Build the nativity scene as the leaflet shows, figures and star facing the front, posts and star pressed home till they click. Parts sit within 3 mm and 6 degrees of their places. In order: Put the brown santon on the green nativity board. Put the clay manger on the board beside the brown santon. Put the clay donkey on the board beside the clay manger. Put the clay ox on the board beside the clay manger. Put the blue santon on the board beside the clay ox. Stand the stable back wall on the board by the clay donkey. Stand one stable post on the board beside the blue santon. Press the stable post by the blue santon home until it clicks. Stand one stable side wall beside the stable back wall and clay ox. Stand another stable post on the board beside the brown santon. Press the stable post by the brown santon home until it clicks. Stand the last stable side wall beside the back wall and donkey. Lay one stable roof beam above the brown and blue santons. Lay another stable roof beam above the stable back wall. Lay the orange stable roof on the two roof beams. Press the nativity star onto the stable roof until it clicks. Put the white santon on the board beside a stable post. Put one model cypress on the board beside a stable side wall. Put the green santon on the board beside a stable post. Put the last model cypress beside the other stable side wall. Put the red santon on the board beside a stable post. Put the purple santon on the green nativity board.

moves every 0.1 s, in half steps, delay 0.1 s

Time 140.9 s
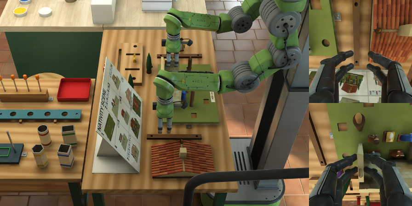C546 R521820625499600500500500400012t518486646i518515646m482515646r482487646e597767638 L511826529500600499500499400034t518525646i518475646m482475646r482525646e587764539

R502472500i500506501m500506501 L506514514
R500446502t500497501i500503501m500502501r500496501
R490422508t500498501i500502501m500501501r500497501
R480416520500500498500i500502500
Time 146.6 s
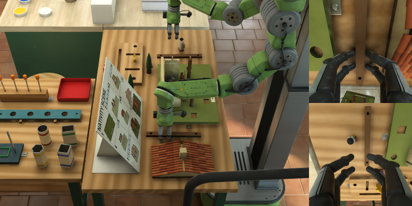C546 R524817679500600500502500400029t518478647i518523646m482522647r482478647e593762646 L511845535500600500499500400022t518518647i518480647m482481647r482520647e587769540

Lt500478490i500531485m500531485r500469485
Lt500478490i500530485m500530485r500469485
Lr500470485
hold
L502494500
L502470498
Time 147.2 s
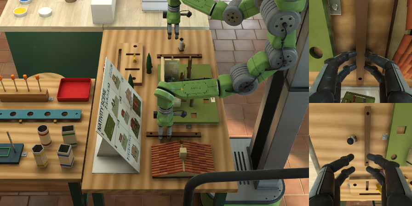C546 R524817679500600500502500400029t518478647i518523646m482522647r482478647e593762646 L511845535500600500499500400016t518516646i518484645m482484645r482516645e587769540

L502442498
L502416500
L502398500e500482500
L502390502500504498500
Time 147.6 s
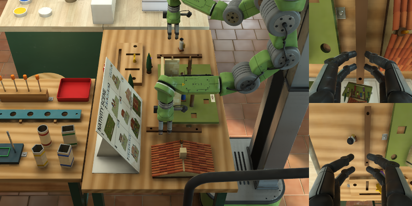C546 R524817679500600500502500400029t518478647i518523646m482522647r482478647e593762646 L511834535500600500499500400016t518516646i518484645m482484645r482516645e589766540

L504394504500512498500
L510404518500526498500
L515416534500540498500
L523434554500546498500
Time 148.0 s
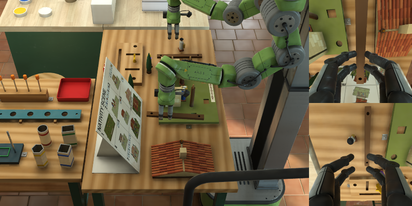C546 R524817679501600500502500400029t518478647i518523646m482522647r482478647e593762646 L512813537499600500490500401016t518516646i518484645m482484645r482516645e589761540

L531454569502546498500
L535474579502546498500
L536486583500548498500
L538492585500548498500
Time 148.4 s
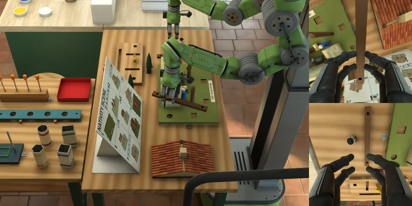C546 R524817679500600500502500400029t518478647i518523646m482522647r482478647e593762646 L519802552499600500454499411016t518516646i518484645m482484645r482516645e594758543

L536494587502546498500
L536496587502546498500
L536494585502546500500
L538494585502546500500
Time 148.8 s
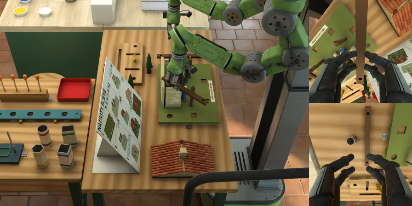C546 R524817679501600500502500400029t518478647i518523646m482522647r482478647e593762646 L525801568500600499430499429016t518516646i518484645m482484645r482516645e596757544

L538494585500546498500
L536494585500546498500
Re500498500 L536494585502546500500e490506520
L536496583502546500500
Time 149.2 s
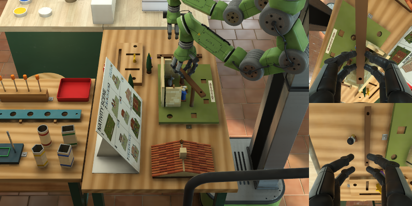C546 R524817679500600500502500400029t518478647i518523646m482522647r482478647e593762646 L533799586500600499410499456016t518516646i518484645m482484645r482516645e596757547

L535496579502544500500
L531500571502540498500
L527508559502534498500
L519516540502524500500
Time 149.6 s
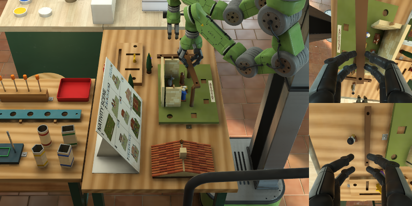C546 R524818679500600500502500400029t518478647i518523646m482522647r482478647e593762646 L540799603499600499401499487016t518516646i518484645m482484645r482516645e594758552

L514522526502514500500
L508514512500508500500
hold
hold
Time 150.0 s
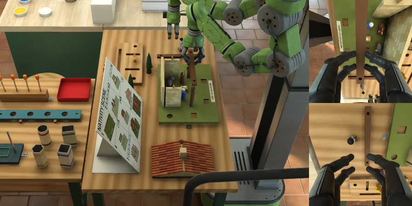C546 R524818679500600500502500400029t518478647i518523646m482522647r482478647e593762646 L543803610500600499400500500016t518516646i518484645m482484645r482516645e593759555

hold
hold
L502500498
L502504498
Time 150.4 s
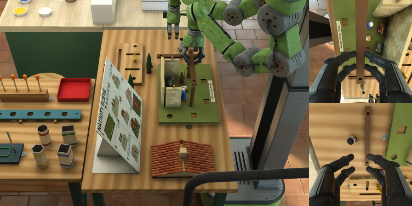C546 R524818679500600500502500400029t518478647i518523646m482522647r482478647e593762646 L543803610500600500400500500016t518516646i518484645m482484645r482516645e594759555

L502510500502498500500
L502514500
L502512500
L502510498
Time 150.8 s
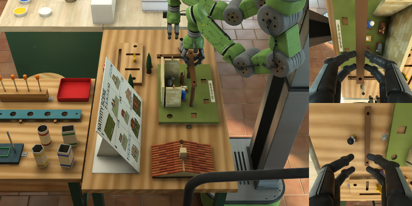C546 R524818679500600500502500400029t518478647i518523646m482522647r482478647e593762646 L543805610500600500400500499016t518516646i518484645m482484645r482516645e594761555

L502512498
L502512500
L502512500
L502512498
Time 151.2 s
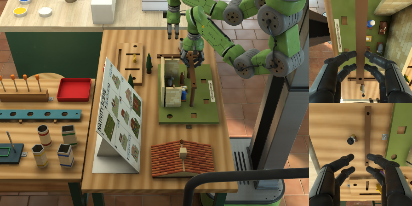C546 R524818679500600500502500400029t518478647i518523646m482522647r482478647e593762646 L543808610500600500400500499016t518516646i518484645m482484645r482516645e594762554

L502510498
L502512498
L502512498
L502508498
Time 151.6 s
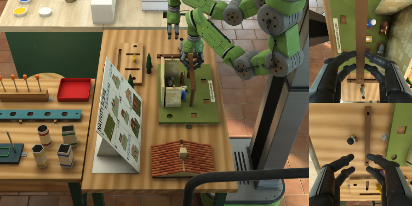C546 R524818679500600500502500400029t518478647i518523646m482522647r482478647e593762646 L543811610500600500400500499016t518516646i518484645m482484645r482516645e594763554

hold
hold
R502522482 Lt500489495i500515494m500516494r500485494
R503546466 Lt500499500i500501500m500501500r500499500
R503552460500498502500 Lt500501500i500499500m500499500r500501500
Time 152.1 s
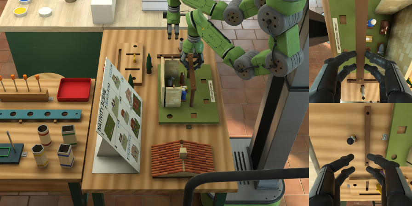C546 R524819678501600500502500400029t518478647i518523646m482522647r482478647e593763645 L543811610500600500400500499016t518516646i518484645m482484646r482516645e594763554

R501544466 Lt500502500i500499500m500499500r500501500
R502526478 L504502498t500502500i500499500m500499500r500502500
R502508492 Lt500502500i500498500m500498500r500502500
R502500498 L502498498t500508500i500492500m500492500r500508500
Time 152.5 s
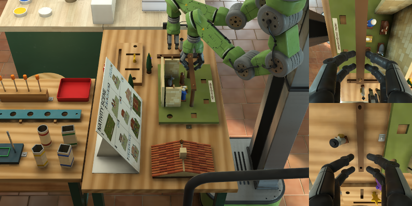C546 R524829671500600500502500400029t518478647i518523646m482522647r482478647e596766644 L543811610500600500400500499021t518518646i518481646m482482646r482519646e594763554

L502494496t500503500i500496500m500496500r500504500
L498474488500492500500t500507500i500492500m500492500r500508500
L490456476500484500500t500505501i500495501r500505501
L473454449500474500500
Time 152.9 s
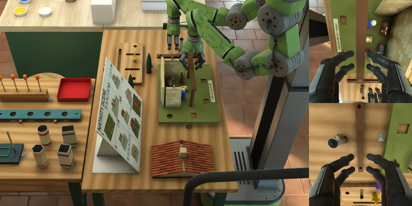C546 R524829671500600500502500400029t518478647i518523646m482522647r482478647e596766643 L543809609500600500400500497032t518524646i518476646m482476646r482524646e594762554

L459464421500464500500m500497500
L452478405500460500500i500499500r500501500
L450492401498460500500
L450498401498460500500
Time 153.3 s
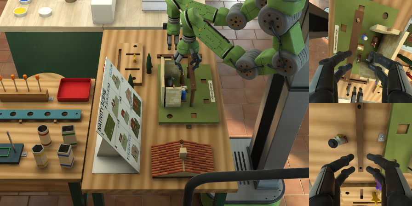C546 R524829671500600500502500400029t518478647i518523646m482522647r482478647e596766643 L535802595500600501403500474040t518528647i518472647m482471646r482528647e595759550

Re500498500 L450498401498460500500e490506486
L450500399498458502500
L452500399498458502500
L460498397498460500500
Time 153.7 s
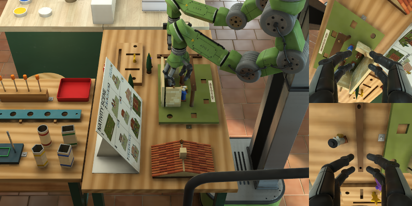C546 R524829671500600500502500400029t518478647i518523646m482522647r482478647e596766643 L524802574500600501416500447041t518528647i518471646m482471646r482529647e593759546

L470498393498460500500
L480498390498460502500
L490500388498460502500
L500500388498458502500
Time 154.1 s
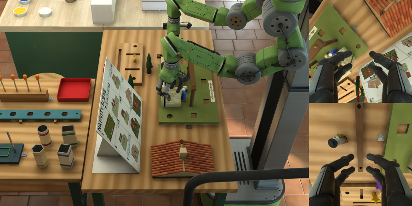C546 R524829671500600500502500400029t518478647i518523646m482522647r482478647e596766643 L516801552500600501435501424041t518528647i518471646m482471646r482529647e590758543

L506500388498458500500
L512502390498460500500
L514508390498460500500
L520522396498460500500
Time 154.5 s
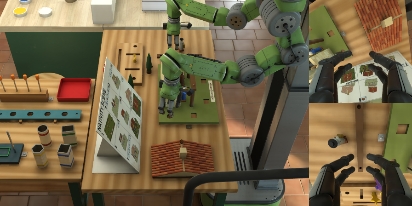C546 R524829671500600500502500400029t518478647i518523646m482522647r482478647e596766643 L517802529500600501461501408041t518528647i518471646m482471646r482529647e591758539

L524536404498460500500
L530548419498464500500
L531554435496468500500
L527550454496474500500
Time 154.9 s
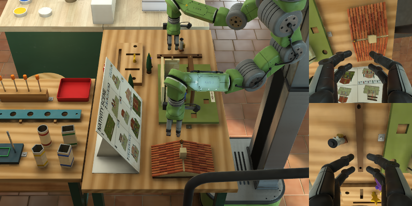C546 R524829671500600500502500400029t518478647i518523646m482522647r482478647e596766643 L522810507500600501491501400041t518528647i518471646m482471646r482529647e592762535

L521540468498482502500
L512522484498490502500
L506508496
hold
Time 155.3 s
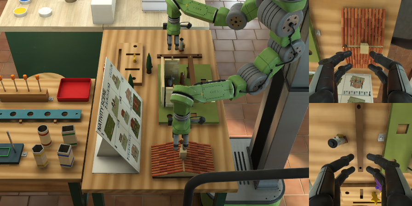C546 R524829671500600500502500400029t518478647i518523646m482522647r482478647e596766643 L525817501500600500503500400041t518528647i518471646m482471646r482529647e594764535

hold
R502518502
R502538502
R502552500
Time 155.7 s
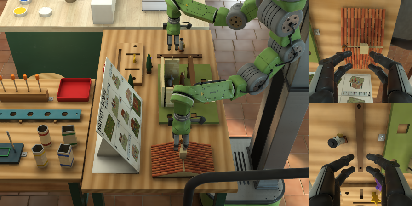C546 R524830671500600500502500400029t518478647i518523646m482522647r482478647e596766643 L525818501500600500503500400041t518528647i518471646m482471646r482529647e594764535

R502554500500502500500
R502548500
R502538500t500503500i500498500m500497500r500503500
R502522500t500505500i500495500m500495500r500505500
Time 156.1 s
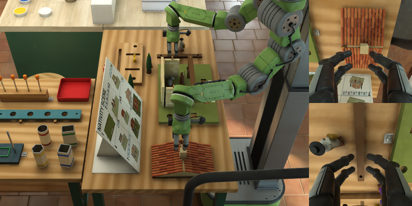C546 R524841671501600500502500400029t518478647i518523646m482522647r482478647e595769644 L525818501500600500503500400041t518528647i518471646m482471646r482529647e594764535

R504512500t500505500m500495500r500505500
R502504500t500505500i500495500m500495500r500505500
Rt500501500i500495500m500499500r500505500
Rt500501499i500499499m500498499r500502499
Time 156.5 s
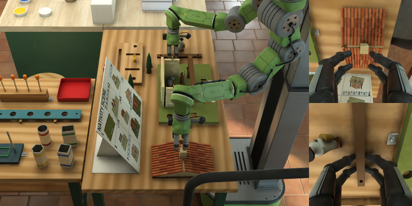C546 R524845671500600500502500400020t518482647i518518647m482518647r482482647e595770644 L525818501500600500503500400041t518528647i518471646m482471646r482529647e594764535

Rt500510496i500488495m500486494r500513494
Rt500518492i500477489m500474488r500525488
Rt500523489i500469484m500467483r500532483
R500494500500498500500r500531484 L502498500
R496470494500490500500m500469484
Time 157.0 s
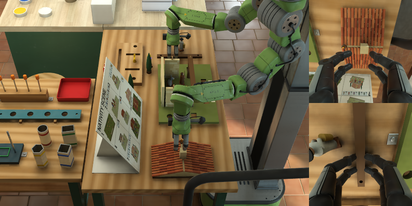C546 R524845671500600500502500400016t518484646i518516646m482516646r482484646e595770644 L525818501500600500503500400041t518528647i518471646m482471646r482529647e594764535

R490442488500478500500
R484414482500468500500 Le498506498
R480398478500460500500
R478390476500456498500
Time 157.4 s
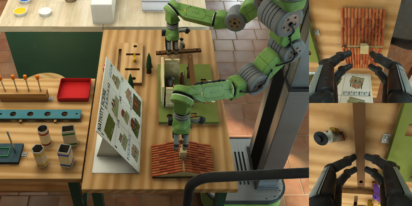C546 R522834669500600500516500401016t518484646i518516645m482516646r482484646e595767644 L525817501500600500503500400041t518528647i518471646m482471646r482529647e594764535

R478388474500454498500
R479392464498454498500
R481400452498454498500
R485418430498454500500
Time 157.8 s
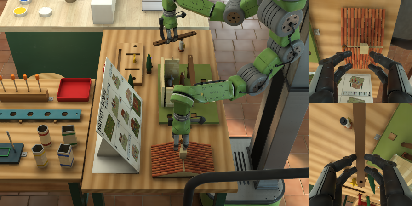C546 R517811663500600500547500412016t518484646i518516645m482516646r482484646e591759644 L525818501500600500503500400041t518528647i518471646m482471646r482529647e594765535

R492440410500454500500
R496466394500454498500
R500486386500456498500
R504498384498456500500
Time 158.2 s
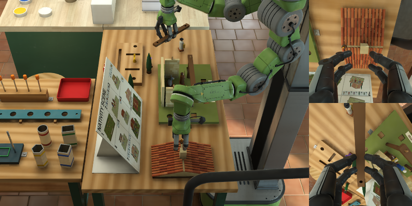C546 R514798645500600501574501432016t518484646i518516645m482516646r482484646e589753641 L525817501500600500503500400041t518528647i518471646m482471646r482529647e594765535

R508502384498454500500
R514506386498454500500
R518510388498456500500
R522512392498456500500
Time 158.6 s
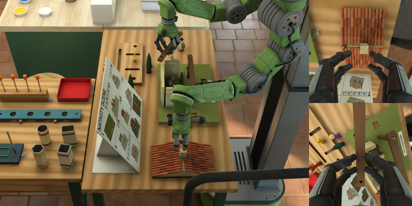C546 R515799620500600501592500460016t518484646i518516645m482516646r482484646e589753636 L525818501500600500503500400041t518528647i518471646m482471646r482529647e594765535

R526512396498458500500e496498478
R524512410498464500500
R521510426498470500500
R517510446498478500500
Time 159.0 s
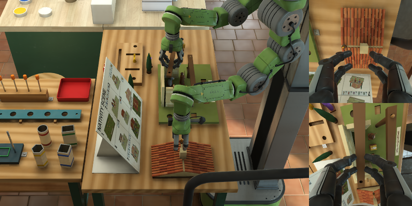C546 R519801599500600501599500489016t518484646i518516645m482516646r482484646e587753631 L525817501500600500503500400041t518528647i518471646m482471646r482529647e594764535

R513506464498486500500
R506502482
hold
R502500500498500500500
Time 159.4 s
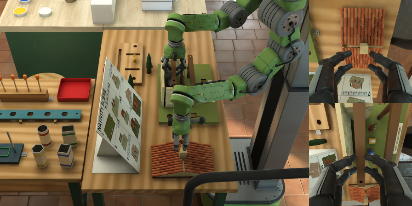C546 R521803590500600501600500500016t518484646i518516645m482516646r482484646e587753629 L525818501500600500503500400041t518528647i518471646m482471646r482529647e594764535

hold
hold
R502506504
R502512504
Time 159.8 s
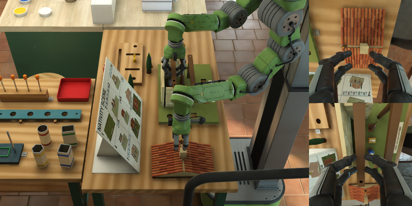C546 R521803590500600500600500500016t518484646i518516645m482516646r482484646e587754629 L525818501500600500503500400041t518528647i518471646m482471646r482529647e594764535

R502514502500498502500
R502510502
R504512502
R502512502
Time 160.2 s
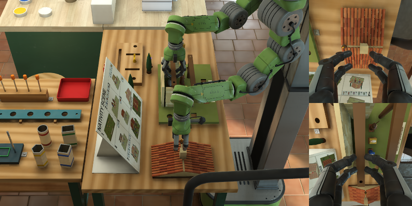C546 R521806590500600500600500501016t518484646i518516645m482516646r482484646e587755629 L525818501500600500503500400041t518528647i518471646m482471646r482529647e594764535

R500512502
R502512502
R502512500
R502510500
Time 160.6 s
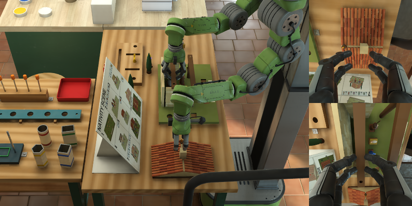C546 R521809590500600500600500501016t518484646i518516645m482516646r482484646e588756629 L525818501500600500503500400041t518528647i518471646m482471646r482529647e594764535

R502510502
R502510502
R502506502
hold
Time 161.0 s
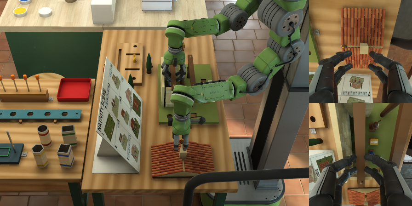C546 R521811590500600500600500501016t518485646i518516645m482516646r482484646e588757629 L525817501500600500503500400041t518528647i518471646m482471646r482529647e594764535

hold
Rt500516493i500477489m500476489r500524489 L498486490
R502500502t500506498i500492497m500491497r500508497 L496476480
Rt500499500i500501500m500501500r500499500 L496482484
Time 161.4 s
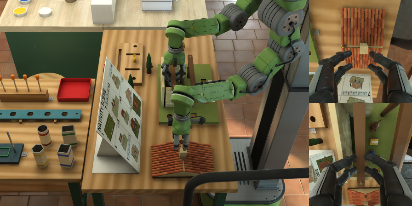C546 R521811590499600500600501501016t518484646i518516645m482516646r482484646e588757629 L525817500500600500503500400041t518528647i518471646m482471646r482529647e593764535

Rt500499500i500501500m500501500r500499500 L500494494
Rt500498500i500501500m500501500r500499500 L502498500
Rt500498500i500502500m500502500r500498500
Rt500494500i500505500m500506500r500494500
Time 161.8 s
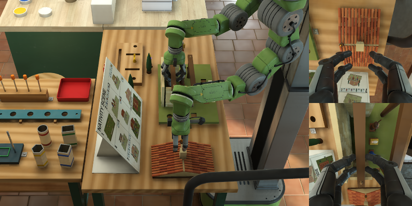C546 R521811590500600500600500501020t518482646i518519646m482518646r482482646e588757629 L524815497500600500503500400041t518528647i518471646m482471646r482529647e592763533

R502494502t500498500i500502500m500502500r500497500
R498476510i500500501r500499500 L502498502
R492458522
R481458552i500499500
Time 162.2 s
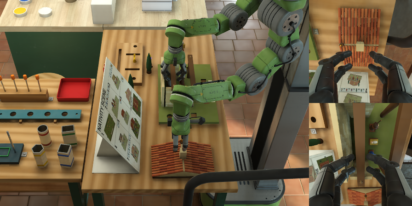C546 R521809591499600500600501501026t518479646i518521646m482522646r482478646e588757629 L524814498500600500503500400041t518528647i518471646m482471646r482529647e592763534

R471470579
R464484595500500498500
R462498599i500501500
R462504599
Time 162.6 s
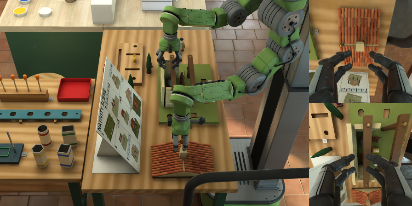C546 R515803605500600499600500501025t518479646i518520646m482521646r482479646e587753633 L524814498500600500503500400041t518528647i518471646m482471646r482529647e592763534

R462506599
R462506599
R462506599
R462504599
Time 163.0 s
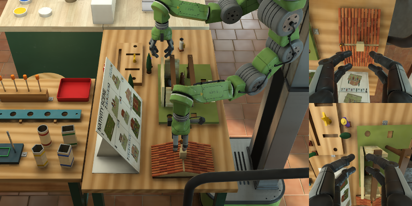C546 R507804626501600499600499501025t518479646i518521646m482521646r482479646e583753637 L524814498500600500503500400041t518528647i518471646m482471646r482529647e592763534

R462506597
R462506597
R464508595502502500500e459488527
R466512585e461488527
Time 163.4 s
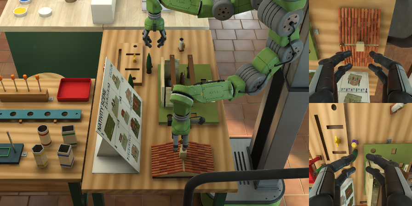C546 R499806647501600499600499501025t518479646i518521646m482521646r482479646e575751642 L524814498500600500503500400041t518528647i518471646m482471646r482529647e592763534

R471518573e466492525
R479528558
R483534544
R489542528
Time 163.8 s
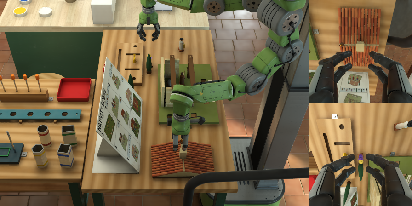C546 R493810663501600499600499500025t518479646i518521646m482521646r482479646e568750648 L524814498500600500503500400041t518528647i518471646m482471646r482529647e592763534

R496542516
R500528506
hold
hold
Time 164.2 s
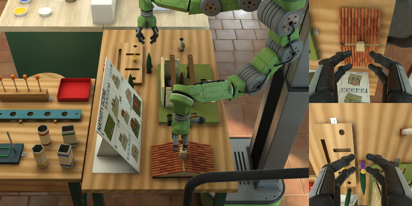C546 R491818668501600500600499500025t518479646i518521646m482521646r482479646e565752650 L524814498500600500503500400041t518528647i518471646m482471646r482529647e592763534

hold
hold
hold
L502518500502500500500
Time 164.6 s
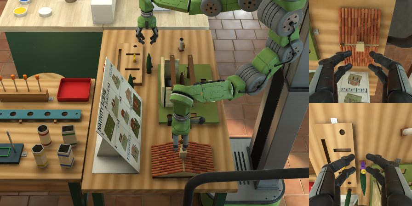C546 R491818668501600500600499500025t518479646i518521646m482521646r482479646e566752649 L524814498500600500503500400041t518528647i518471646m482471646r482529647e592763534

L502538500
L504552500
L504556500
L504550500
